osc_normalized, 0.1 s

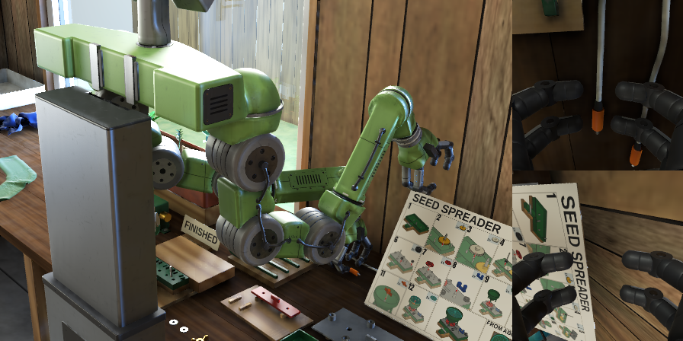R 592 -297 1152, 63 -12 -77, 77 -3 64, 41, tips 19 -28 131, 18 29 131, -18 29 131, -18 -29 131. L 567 -90 831, 5 0 -100, 100 -8 5, 27, tips 18 22 130, 18 -20 130, -18 -21 130, -18 21 130. Base. Camera -746 -1068 1798, 65 65 -40, 72 -70 2

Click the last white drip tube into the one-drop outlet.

[0.000, 0.000, 0.000, 0.000, 0.000, 0.000, 0.34, 0.000, 0.000, 0.000, 0.000, 0.000, 0.000, 0.000, 0.000, 0.000, 0.000, 0.000, 0.000, -0.001, 0.000, -0.022, 0.000, 0.000, 0.000, 0.64, 0.000, 0.000, 0.000, 0.000, 0.011, -0.003, 0.000, 0.008, -0.003, 0.000, -0.011, -0.003, 0.000, 0.000, 0.000]
